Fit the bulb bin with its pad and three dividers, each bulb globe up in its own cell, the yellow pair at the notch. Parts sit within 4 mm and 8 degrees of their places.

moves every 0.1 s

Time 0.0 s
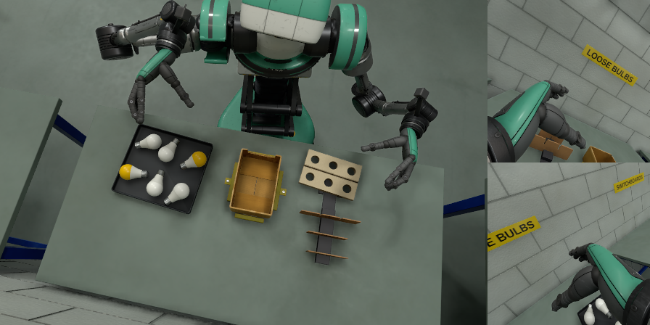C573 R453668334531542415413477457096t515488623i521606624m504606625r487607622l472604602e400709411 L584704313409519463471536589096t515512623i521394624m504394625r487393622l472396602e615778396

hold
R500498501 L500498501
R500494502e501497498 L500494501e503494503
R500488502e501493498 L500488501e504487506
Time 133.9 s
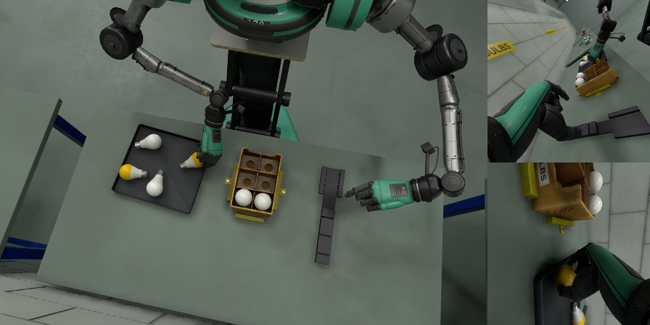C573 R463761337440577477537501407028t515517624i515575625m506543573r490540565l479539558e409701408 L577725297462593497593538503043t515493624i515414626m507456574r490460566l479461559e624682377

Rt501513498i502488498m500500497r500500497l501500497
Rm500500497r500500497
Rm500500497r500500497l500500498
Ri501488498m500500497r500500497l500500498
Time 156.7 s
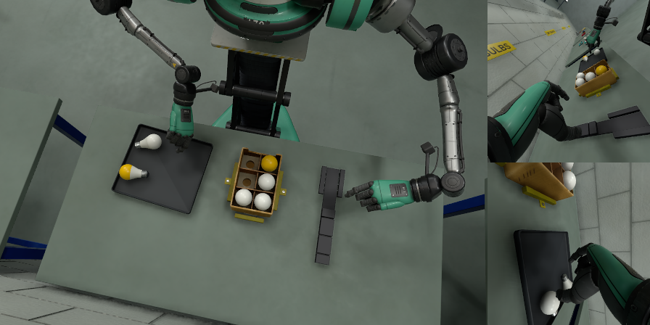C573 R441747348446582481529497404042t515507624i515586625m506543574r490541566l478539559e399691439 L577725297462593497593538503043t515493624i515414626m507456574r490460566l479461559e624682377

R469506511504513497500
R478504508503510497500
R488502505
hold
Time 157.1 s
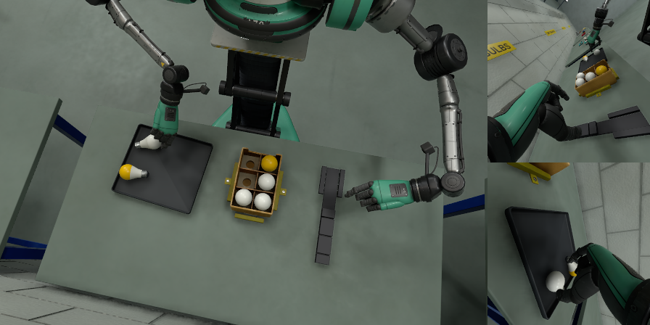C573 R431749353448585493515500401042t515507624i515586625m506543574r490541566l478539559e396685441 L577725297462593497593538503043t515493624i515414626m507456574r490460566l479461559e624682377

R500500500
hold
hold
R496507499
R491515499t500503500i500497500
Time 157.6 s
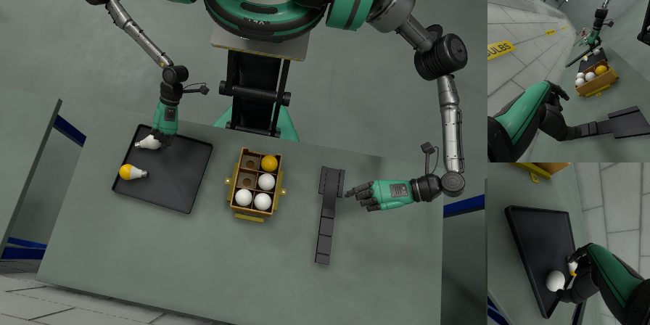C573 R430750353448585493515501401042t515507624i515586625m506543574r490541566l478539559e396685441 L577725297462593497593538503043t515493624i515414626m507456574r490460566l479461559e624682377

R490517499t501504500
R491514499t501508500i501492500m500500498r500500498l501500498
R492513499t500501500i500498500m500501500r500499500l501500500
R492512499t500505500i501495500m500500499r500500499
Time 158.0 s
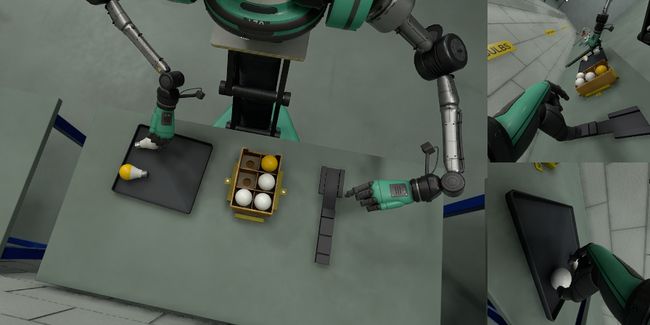C573 R426756352448585493515501401034t515513624i515581625m506543573r490540565l479539558e396686442 L577725297462593497593538503043t515493624i515414626m507456574r490460566l479461559e624682377

R493511499t500498500i500502500m500500501r500500501l500500501
R494510499
R496506499
R499502500500500501500
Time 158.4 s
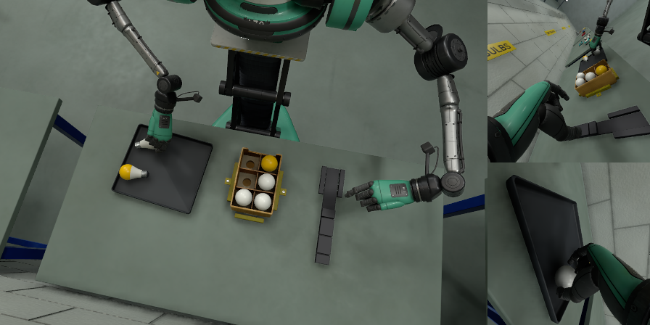C573 R424761352448585493515501401036t515512624i515582625m506543574r490540566l479539559e396686442 L577725297462593497593538503043t515493624i515414626m507456574r490460566l479461559e624682377

hold
Rt500503500i500497500
Rt500505500i500495500
Ri500495500
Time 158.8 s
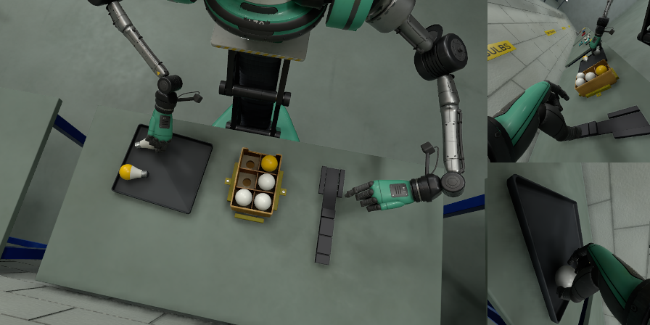C573 R424761352447585493515501401033t515514624i515580625m506543574r490540566l479539559e397686442 L577725297462593497593538503043t515493624i515414626m507456574r490460566l479461559e624682377

Rt500504500i500495500
Rt500504500i500495500
Ri500495500
Rt500502500i500498500
Rt500507499i500494499m500500498r500500498l500500499
Rt500511498i501490498m500500497r500500497l501500497
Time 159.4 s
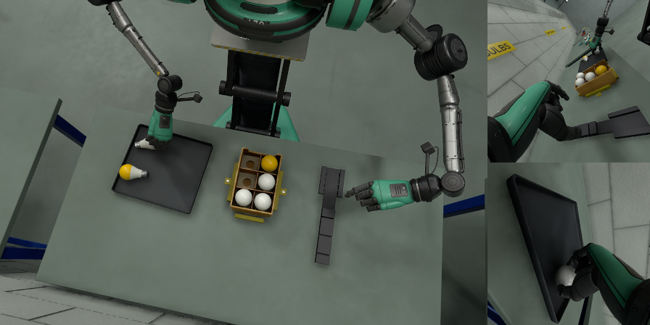C573 R424761352447585493515501401027t515517624i515575625m506543573r490540565l479539559e397686442 L577725297462593497593538503043t515493624i515414626m507456574r490460566l479461559e624682377

Rt500511498m500500497
Rt500512498i501488498m500500497r500500497l501501497
Rt501512498m500500497r500500497
Rm500500497l500500498
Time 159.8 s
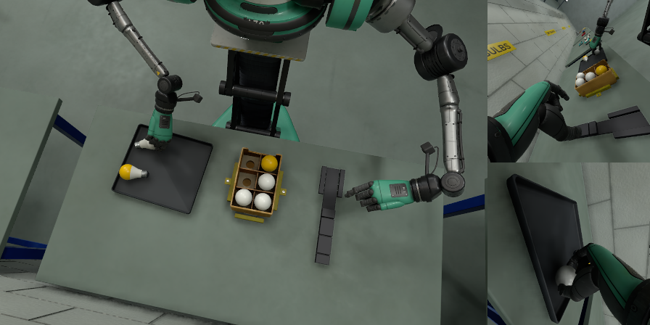C573 R424761352447585493515501401026t515518624i515574625m506543569r490540561l479540555e397686442 L577725297462593497593538503043t515493624i515414626m507456574r490460566l479461559e624682377

Rm500500497r500500497l500500498
hold
R500498500m500500497r500501497l500501498
R500490500
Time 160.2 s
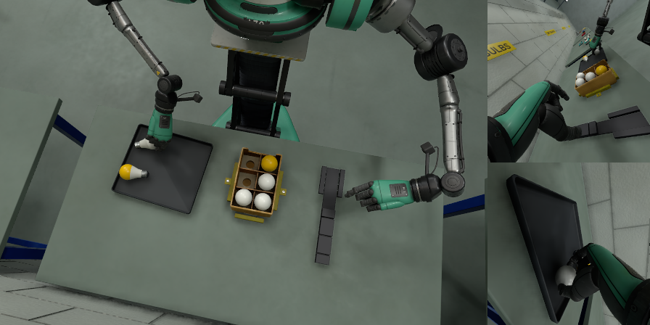C573 R424761352447585493515501401026t515518624i515574625m506544565r490541558l479540553e397686442 L577725297462593497593538503043t515493624i515414626m507456574r490460566l479461559e624682377

R501481499500501499500
R505476498500502497500t500512498m500501498r500501499l500501499
R510474495499503495500
R518477491497505490500
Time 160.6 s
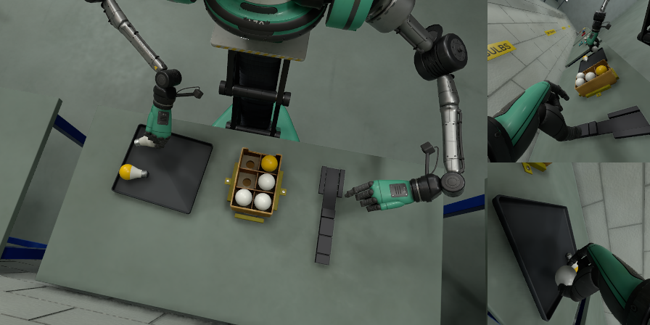C573 R426752351451587493513500401026t515518624i515574625m506544563r490541557l478541552e394683441 L577725297462593497593538503043t515493624i515414626m507456574r490460566l479461559e624682377

R524481488496507487500m500501499r499501499l500501499
R528484487496508485500
R529486486496508484500e512520494
R529486486495508484500e513520493
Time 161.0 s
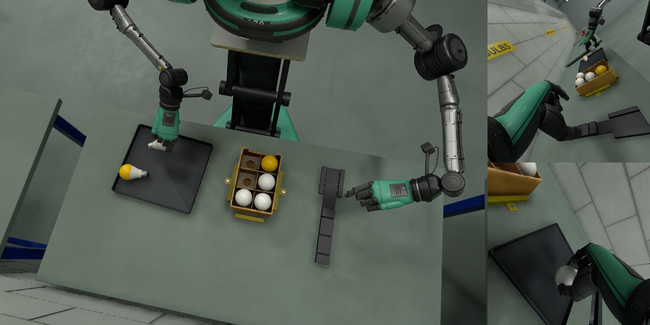C573 R439745344472596492499491400027t515518624i515574625m506545562r490542556l478542551e398690439 L577725297462593497593538503043t515493624i515414626m507456574r490460566l479461559e624682377

R528486486495508484500
R528486487496508484500
R529486487496508484500
R529487487495508484500
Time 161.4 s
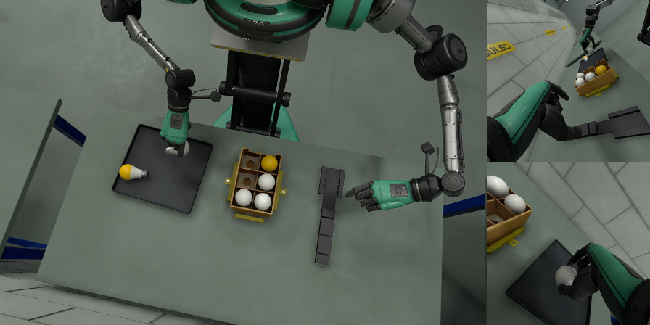C573 R452739338493599488484487402027t515518624i515574625m506545562r490542556l478542551e406699437 L577725297462593497593538503043t515493624i515414626m507456574r490460566l479461559e624682377

R529487486495509485500
R528487486496509485500
R529487487496508484500
R529488487495508484500
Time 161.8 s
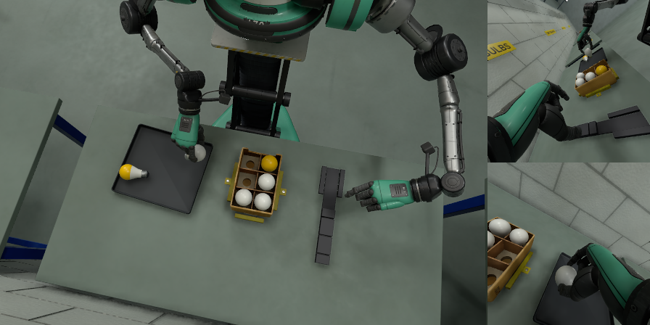C573 R463734333511598482471486405027t515518624i515574625m506545562r490542556l478542551e416708433 L577725297462593497593538503043t515493624i515414626m507456574r490460566l479461559e624682377

R529488487495508484500
R529488487495508484500e526514492
R528488487495508485500e527512492
R528488487496509485500e529512493
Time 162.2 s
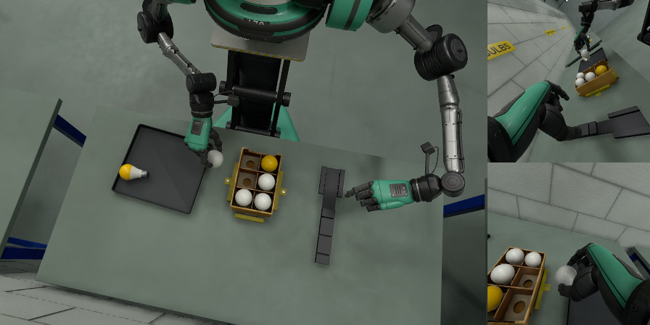C573 R478728326532590471455488412027t515518624i515574625m506545562r490542556l478542551e428715430 L577725297462593497593538503043t515493624i515414626m507456574r490460566l479461559e624682377

R529488487496509484500
R529488487495508484500
R530488488495508484500
R528489489496508485500e526506494
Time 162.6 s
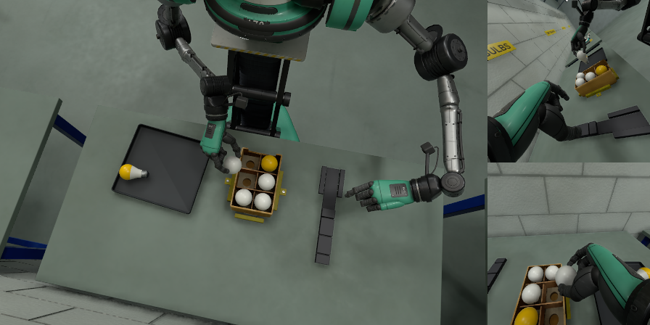C573 R489723320546580462443493418027t515518624i515574625m506545562r490542556l478542551e441719428 L577725297462593497593538503043t515493624i515414626m507456574r490460566l479461559e624682377

R526490489496507486500e513503488
R520492491497506490500e504501488
R513494494497504493500e503500491
R507497497499502496500e502500496
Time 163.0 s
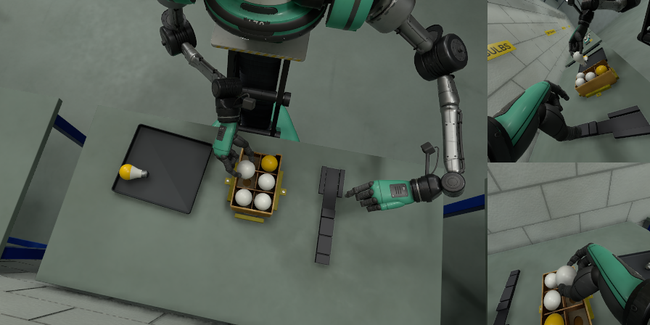C573 R499719316554570454435499424027t515518624i515574625m506545562r490542556l478542551e445720424 L577725297462593497593538503043t515493624i515414626m507456574r490460566l479461559e624682377

hold
hold
hold
hold
R500508501
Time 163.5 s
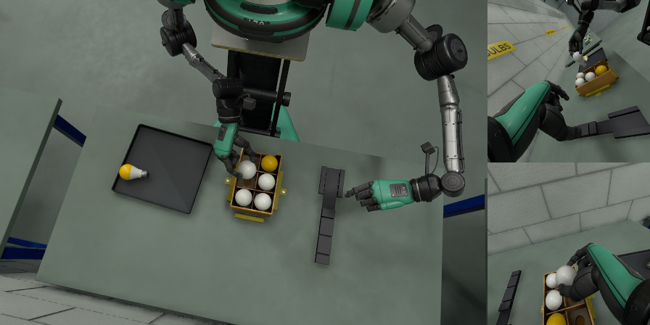C573 R499719316554570454435500424027t515518624i515574625m506545562r490542556l478542551e445720423 L577725297462593497593538503043t515493624i515414626m507456574r490460566l479461559e624682377

R500516501
R500522502
R500524501
R500524501
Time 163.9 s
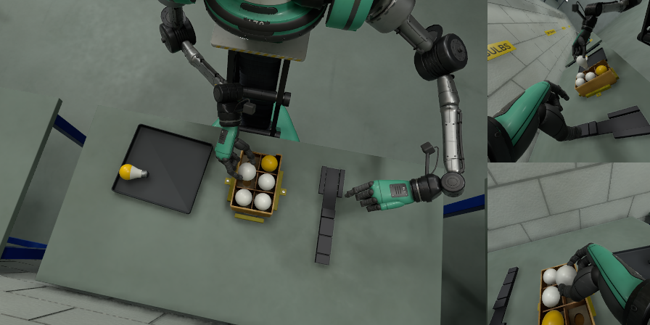C573 R499728316554570454435500424027t515518624i515574625m506545562r490542556l478542551e445720427 L577725297462593497593538503043t515493624i515414626m507456574r490460566l479461559e624682377

R500523500
R499523500
R499523500e497499504
R500520500e497499502
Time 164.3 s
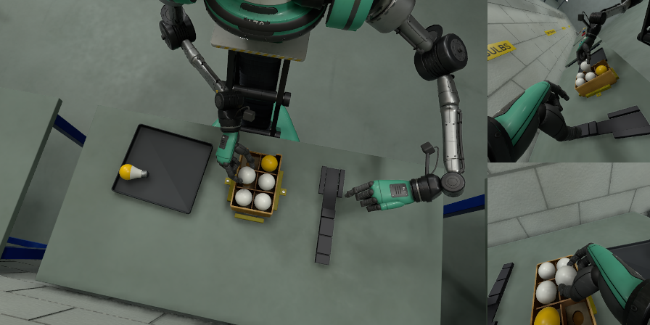C573 R499738316554570454435500424027t515518624i515574625m506545562r490542556l478542551e444719429 L577725297462593497593538503043t515493624i515414626m507456574r490460566l479461559e624682377

R500516500
R500509500
hold
R500500501
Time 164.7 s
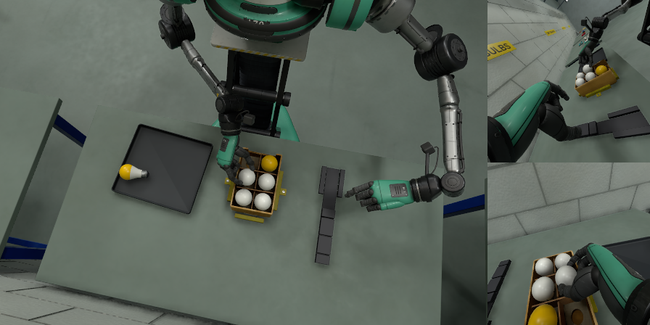C573 R499742316554570454435500424027t515518624i515574625m506545562r490542556l478542551e444719430 L577725297462593497593538503043t515493624i515414626m507456574r490460566l479461559e624682377

hold
R500500500
R500502500
R500504500
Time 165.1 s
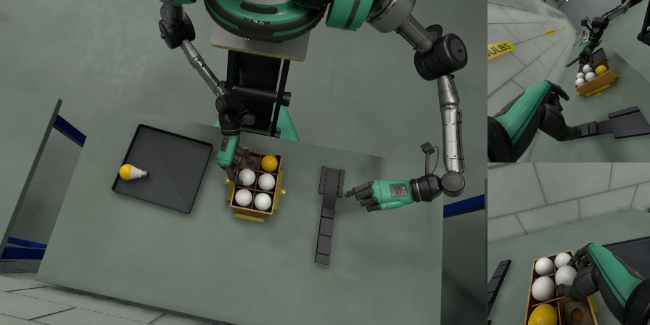C573 R499743317554570454435500424027t515518624i515574625m506545562r490542556l478542551e444719430 L577725297462593497593538503043t515493624i515414626m507456574r490460566l479461559e624682377

R500505500
R500505500
R500505500
R499505501
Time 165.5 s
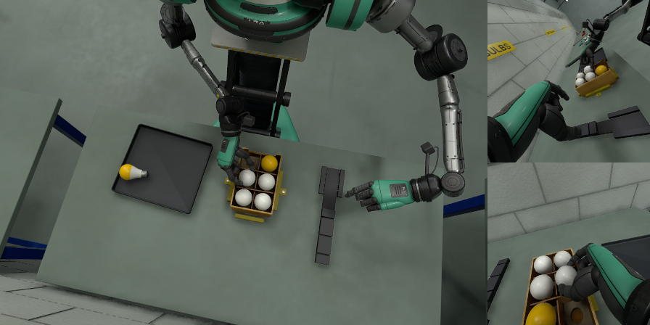C573 R499745317555570454435500424027t515518624i515574625m506545562r490542556l478542551e444719430 L577725297462593497593538503043t515493624i515414626m507456574r490460566l479461559e624682377

R499505500
R500505500
R500503500
Rt501509499i501491499r500501500
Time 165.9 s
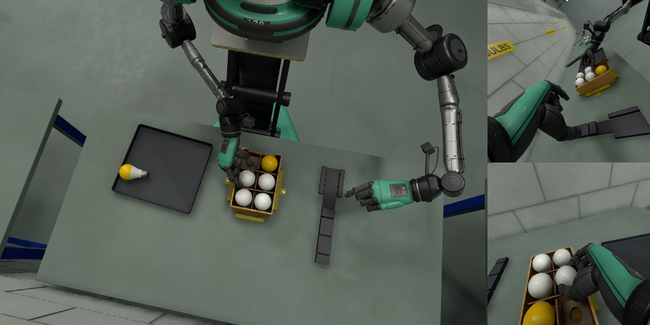C573 R499747317555570454435500424027t515518624i515574625m506545562r490542556l478542551e445719431 L577725297462593497593538503043t515493624i515414626m507456574r490460566l479461559e624682377

Rt500503500i500497500r500501500
Rt500499500i500501500r500499500
Rt500499500i500501500r500499500
Rt500498500i500502500
Rt500498500i500502500
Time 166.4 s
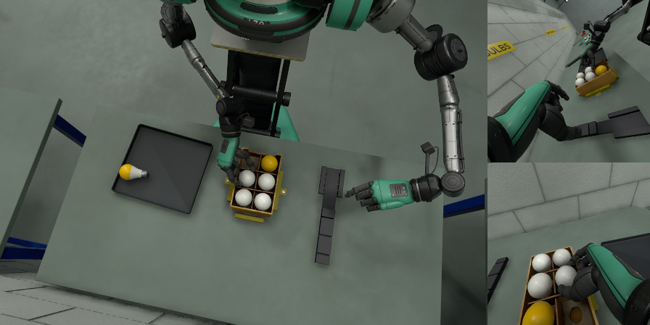C573 R499747317554570454435500424030t515516624i515576625m506545562r490542556l478542551e444719431 L577725297462593497593538503043t515493624i515414626m507456574r490460566l479461559e624682377

Rt500498500i500502500
Ri500502500m500499502r500500502l500499501
Rm500498507r500500504l500499503
Rm500498507r500499503l501498505
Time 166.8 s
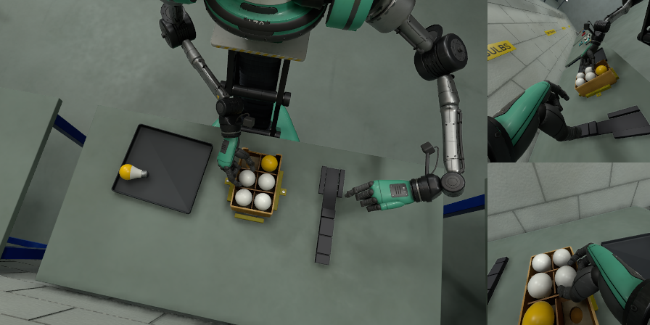C573 R499747317554570454435500424032t515515624i514578625m506545564r490542557l478542551e444719431 L577725297462593497593538503043t515493624i515414626m507456574r490460566l479461559e624682377

Rm500499507r500499506l501497504
Rm500500505l501499504
Rm500501504r500499504l500499504
R500498500r500500502l500500503
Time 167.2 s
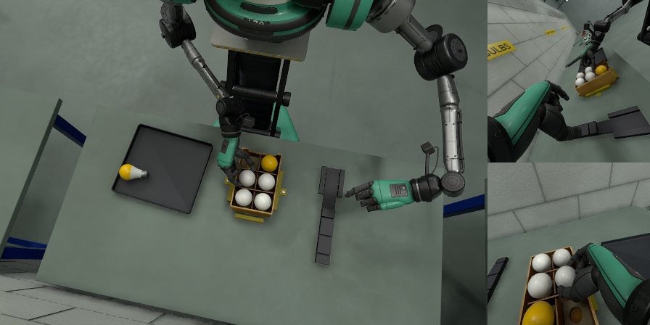C573 R499747317554570454435500424032t515514624i514579625m506543573r490540564l478539558e444719431 L577725297462593497593538503043t515493624i515414626m507456574r490460566l479461559e624682377

R500490500r500500502
R499481500t500498500i500503500
R492477500501499501500t500493500i500507500
R482479501501497502500e479497495
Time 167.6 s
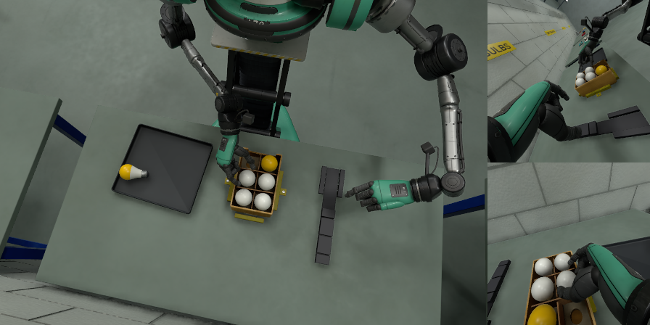C573 R498741317554570454436500424036t515512624i514582626m506544574r490540566l478539559e443719430 L578725297462593497593538503043t515493624i515414626m507456574r490460566l479461559e624682377

R468488502502495504500e464492496
R457499502502493506500e454486499
R450503502502491506500
R449504502503491507500
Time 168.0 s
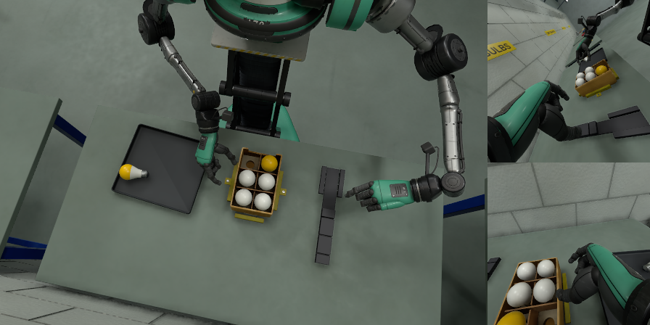C573 R484739318553575460442498419042t515508624i514586625m506544574r490540566l478539559e426714430 L578725297462593497593538503043t515493624i515414626m507456574r490460566l479461559e624682377

R449504502503491507500
R449504502503491507500
R449504502503491507500e454463500
R449504502503492507500e458460499
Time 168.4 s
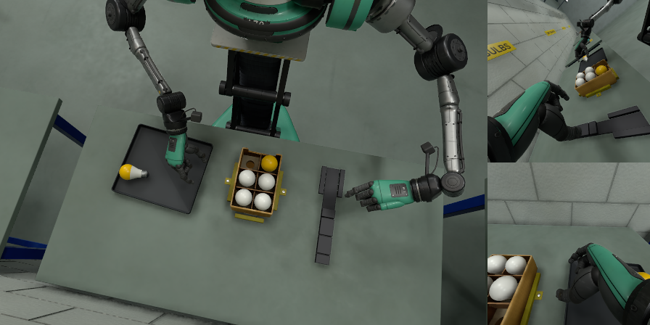C573 R460741320549582472455496411042t515508624i514586625m506544574r490540566l478539559e406700431 L577725297462593497592538503043t515493624i515414626m507456574r490460566l479461559e624682377

R449505502503492507500
R449505503503491507500
R450505503503491507500
R450504502503491507500
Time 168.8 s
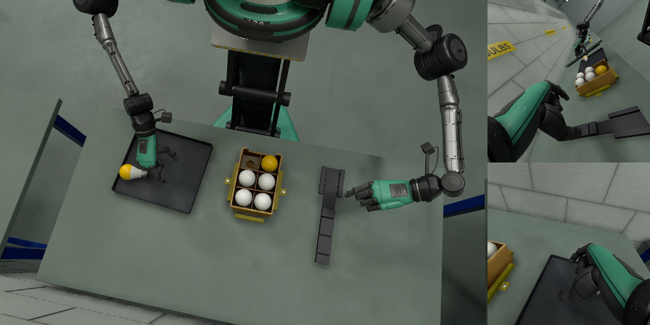C573 R440743321544588480465496406042t515508624i514586625m506544574r490540566l478539559e392683430 L577725297462593497593538503043t515493624i515414626m507456574r490460566l479461559e624682377

R449504503503491507500
R449504503503492507500
R449505503503492507500
R450505502503491506500
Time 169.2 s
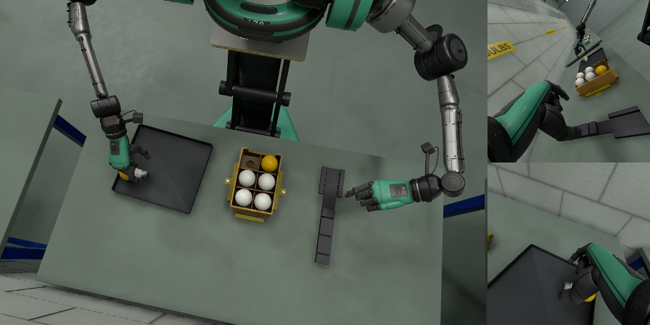C573 R416746323536593490479497402042t515508624i514586625m506544574r490540566l478539559e386669428 L577725297462593497593538503043t515493624i515414626m507456574r490460566l479461559e624682377

R452504502503491506500
R456504503502492506500
R466503503502494505500
R477502502501496504500
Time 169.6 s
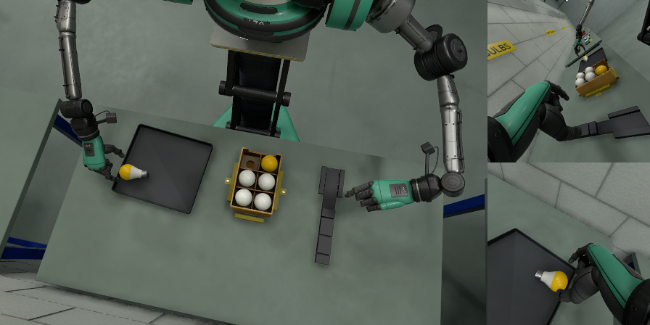C573 R397748325529596497490500401042t515508624i514586625m506544574r490540566l478539559e385667427 L577725297462593497593538503043t515493624i515414626m507456574r490460566l479461559e624682377

R489501500
R497500500500499501500
hold
hold
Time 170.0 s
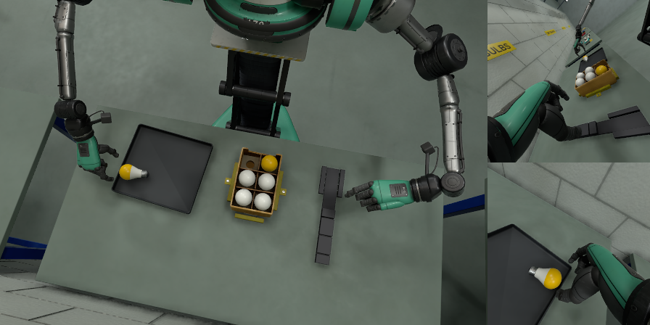C573 R394748325527596498492500400042t515508624i514586625m506544574r490540566l478539559e385668427 L577725297462593497593538503043t515493624i515414626m507456574r490460566l479461559e624682377

hold
R502509500
R503517500t500503500i500498500
R504519500501500500500t501504500i501497500
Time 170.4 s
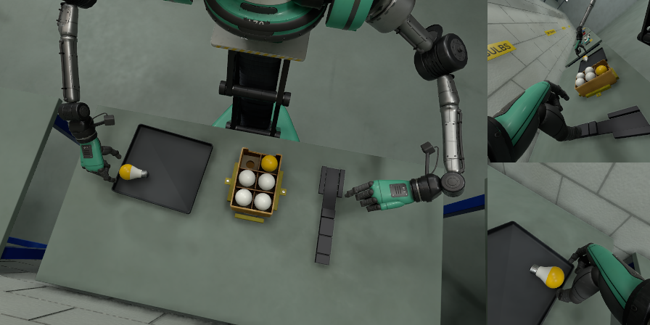C573 R395752325527596498492500400040t515509624i515585625m506544574r490540566l478539559e386670426 L577725297462593497593538503043t515493624i515414626m507456574r490460566l479461559e624682377

R504516499t501509500i501493500m500500498r500500498l501500498
R504514499t500501500i500499500m500500501r500500501l501500500
R504514500r500500501
R504513501i500502500r500500501l500500501
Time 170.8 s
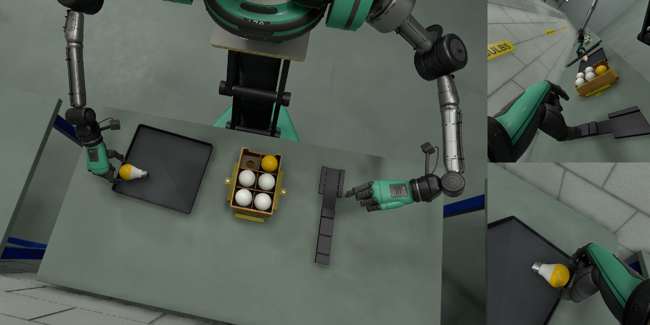C573 R396758324527596498492501400036t515512624i515582625m506544574r490540566l479539559e388675425 L577725297462593497593538503043t515493624i515414626m507456574r490460566l479461559e624682377

R504512501
R501507500
hold
hold
Rt500503500i500497500
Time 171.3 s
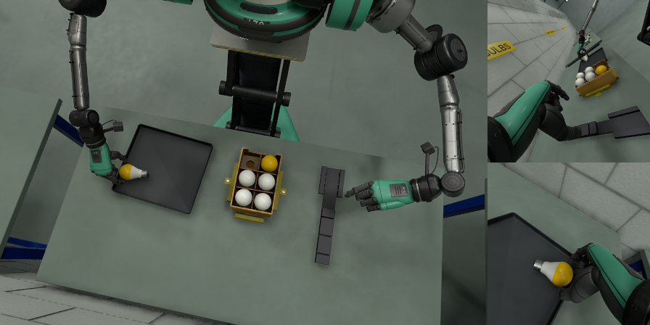C573 R397761325527596498492501400037t515511624i515582626m506544575r490540566l479539559e389677424 L577725297462593497593538503043t515493624i515414626m507456574r490460566l479461559e624682377

Rt500505500i500495500
Rt500505500i500495500
Rt500504500i500495500
Rt500504500i500495500
Ri500495500
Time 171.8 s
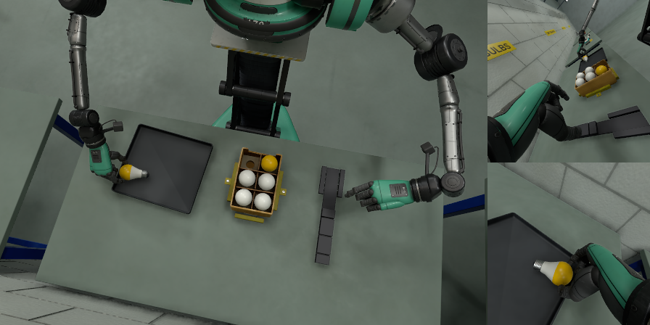C573 R397761325527596498492501400029t515516624i515576626m506544575r490540566l479539559e389677424 L577725297462593497593538503043t515493624i515414626m507456574r490460566l479461559e624682377

Rt500502500i500497500m500500499
Rt501506499i501493499m500500498r500500498l500500499
Rt501511498i501489498m500500497r500500497l501500497
Rt501511498m500500497r500500497
Rt501513498i501488498m500500497r500500497l501501497
Rm500500497r500500497
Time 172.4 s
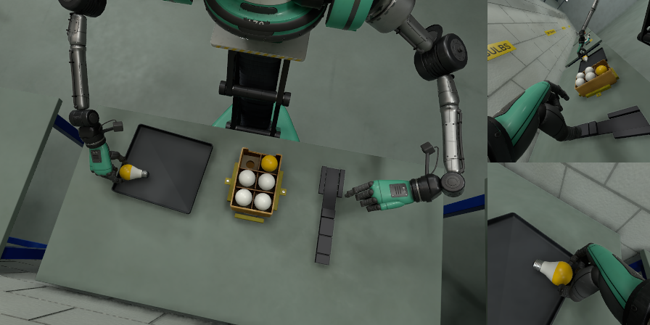C573 R397761325527596498492501400027t515518624i515574625m506544571r490540563l479539557e389677424 L577725297462593497593538503043t515493624i515414626m507456574r490460566l479461559e624682377

Rm500500497r500500497l500500498
Rm500500497r500500497l500500498
hold
R501498500t500512498m500500497r500501497l500501498
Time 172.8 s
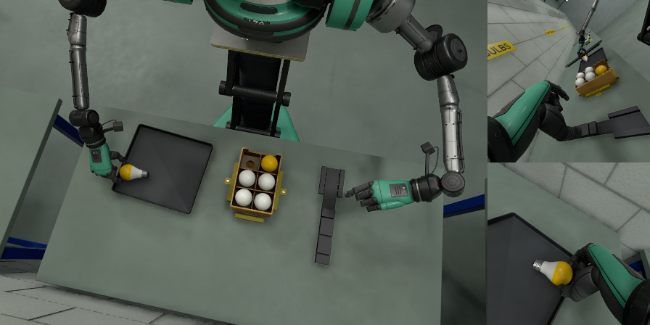C573 R397761325527596498492501400026t515518624i515574625m507544567r490540559l479540554e389677424 L577725297462593497593538503043t515493624i515414626m507456574r490460566l479461559e624682377

R501490500
R501481500499499500500m500500497l500501498
R505475501498497501500
R511475502496494502500m500501498r500501499l500501499
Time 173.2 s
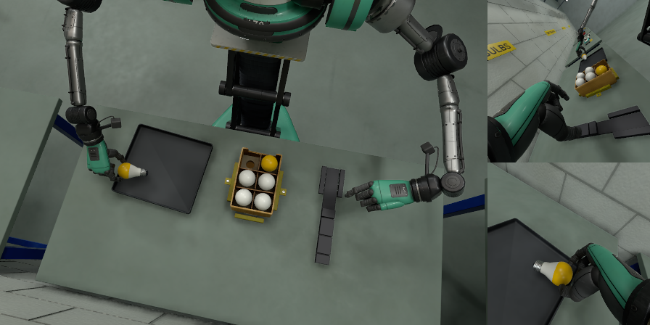C573 R398756324527596498493499400026t514518624i515574625m507544564r490541557l478541552e387672426 L577725297462593497593538503043t515493624i515414626m507456574r490460566l479461559e624682377

R519480503493490504500
R525487503490488505500
R529490504489486506500r499501499
R529491504489486506500
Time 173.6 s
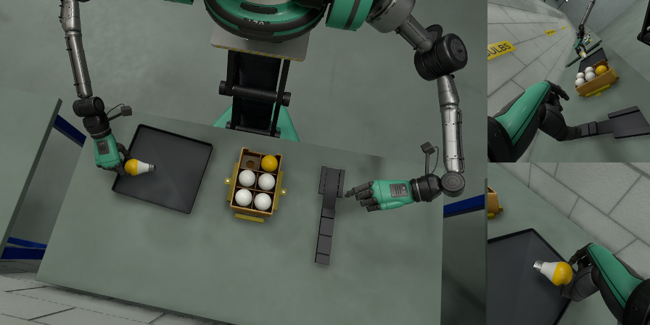C573 R408748325520597489511486402027t514518624i515574625m507545563r490542556l478542551e385667429 L577725297462593497593538503043t515493624i515414626m507456574r490460566l479461559e624682377

R529491504489486506500
R529492504490486505500
R529492504490486506500
R529492504489486506500
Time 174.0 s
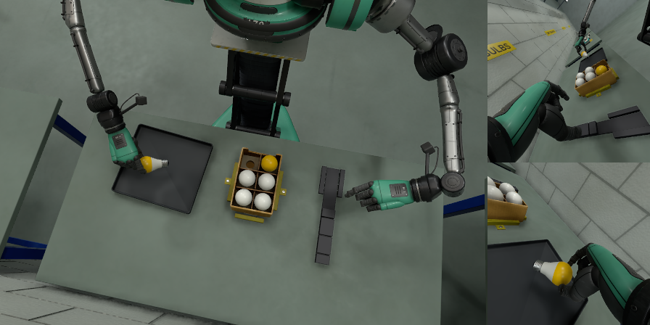C573 R419744326514596477532474409027t514518624i515574625m507545563r490542556l478542551e385665431 L577725297462593497593538503043t515493624i515414626m507456574r490460566l479461559e624682377

R529492503489486506500
R529492503489486505500
R529492504489486505500
R528491504489486506500
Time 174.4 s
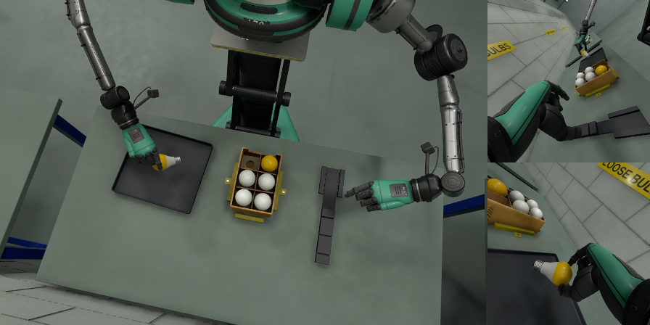C573 R431741327512593465552464423027t514518624i515574625m507545563r490542556l478542551e385666432 L577725297462593497593538503043t515493624i515414626m507456574r490460566l479461559e624682377

R529492504489485506500
R529492503489485506500
R528492504489486506500
R528492504489486506500
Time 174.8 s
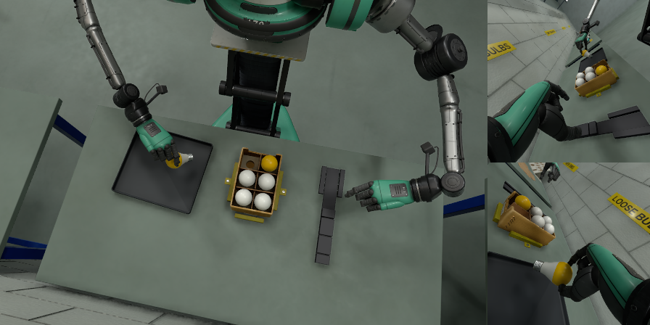C573 R443737328512587453570459442027t514518624i515574625m507545563r490542556l478542551e388672434 L577725297462593497593538503043t515493624i515414626m507456574r490460566l479461559e624682377

R528492504489486506500e507516502
R527492503489486506500e507515500
R527492503489486506500
R528492503490485506500
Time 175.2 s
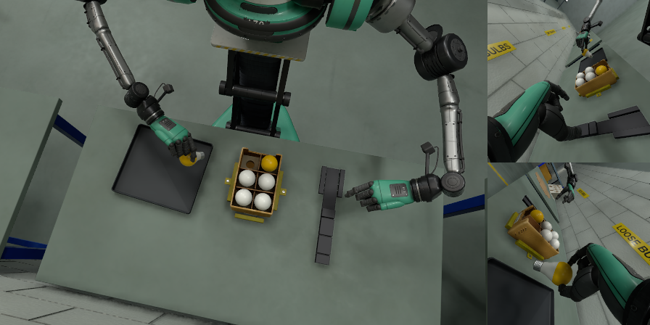C573 R455734329515580442584458465027t514518624i515574625m507545563r490542556l478542551e390678435 L577725297462593497593538503043t515493624i515414626m507456574r490460566l479461559e624682377

R527493504490486506500
R527492504489486506500
R527492503489486506500
R527492503489486506500
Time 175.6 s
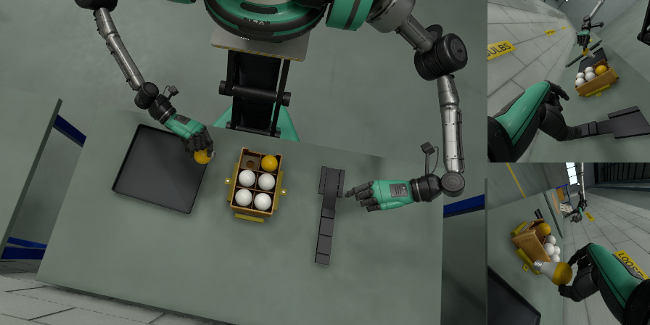C573 R465731330520573435592462486027t514518624i515574625m507545563r490542556l478542551e394685433 L577725297462593497593538503043t515493624i515414626m507456574r490460566l479461559e624682377

R527493503490486505500
R527492503490486505500
R527492503489486506500
R527492503489486506500
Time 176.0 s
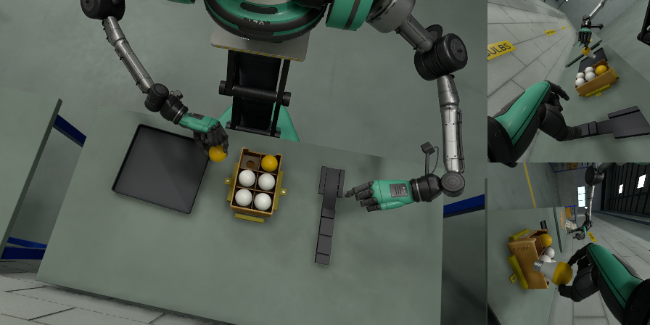C573 R479727331529563428595472514027t514518624i515574625m507545563r490542556l478542551e397690430 L577725297462593497593538503043t515493624i515414626m507456574r490460566l479461559e624682377

R526492503489486506500
R526492503490486506500
R527493503490486506500
R526493502489486506500t502512499r500501500
